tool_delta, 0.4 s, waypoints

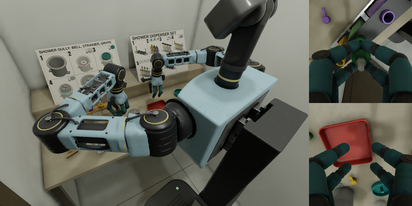R 42 648 820, 0 100 0, -34 0 94, 31, tips 18 -24 131, 19 24 131, -19 24 131, -19 -24 131. L -138 583 575, 0 100 -1, 96 0 -29, 0, tips 19 8 129, 19 -8 129, -19 -8 130, -19 9 130. Base. Camera 778, 4 66 75, 100 -6 0

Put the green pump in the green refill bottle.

R500500500500500500501t500500500i500500500m500499500r500500500 L499500535500500500500t500495498i500508496m500509496r500492496 B500500500
